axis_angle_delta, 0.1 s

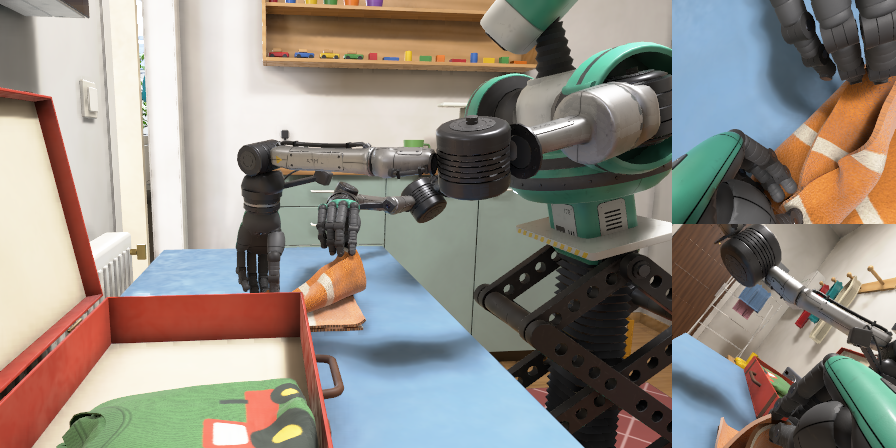R 484 50 103, 11 70 -71, 13 70 70, 0, tips 14 40 125, 22 54 127, 2 51 126, -13 47 121, -28 49 110. L 620 102 49, -5 46 -89, -9 88 46, 13, tips 15 -32 124, 21 -60 125, 4 -60 125, -12 -58 122, -28 -58 109. Base. Camera 630 948 304, -13 -98 -17, -99 13 1

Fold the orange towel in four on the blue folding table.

right position: 0.0 0.0 0.0; thumb: 0.7 4.2 -2.4; index: -0.4 -2.8 -1.3; middle: 0.4 -1.3 -0.7; ring: 0.0 0.0 0.0; little: 0.0 0.0 0.0
left position: 0.0 0.2 -0.1; gripper: 0.6; thumb: 0.0 -0.4 0.0; index: 0.0 0.5 0.0; middle: 0.0 0.4 0.0; ring: 0.0 0.5 0.0; little: 0.1 0.6 0.0
base: 0.0 0.0 0.0
